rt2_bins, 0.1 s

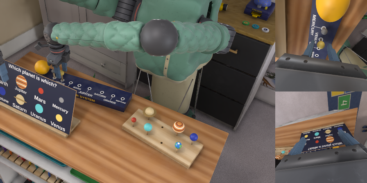R 816 -350 304, 0 0 -100, 0 -100 0, 110. L 507 -337 80, 0 0 -100, -99 -13 0, 43. Camera 1276 412 985, -65 -31 -70, -47 88 5

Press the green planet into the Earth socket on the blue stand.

0 128 128 128 128 128 128 0 130 137 139 128 128 128 156
